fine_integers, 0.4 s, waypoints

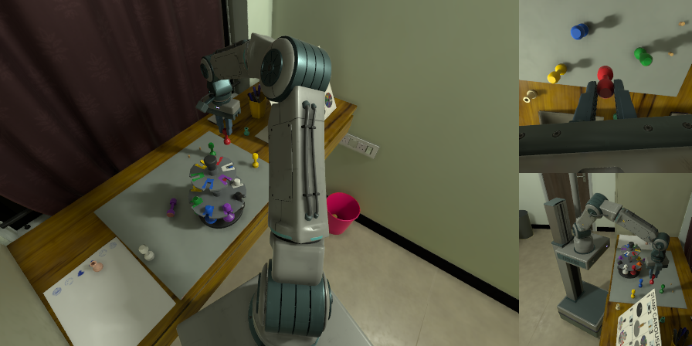R 626 -137 161, 0 -1 -100, 84 55 -1, 21. Base. Camera -9 110 697, 56 -34 -75, -52 -85 0
62621,-13679,16083,14963,27600,-161,2059,0,0,0

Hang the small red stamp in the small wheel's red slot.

51293,-7035,22037,10808,29576,-134,1487,0,-1,-2
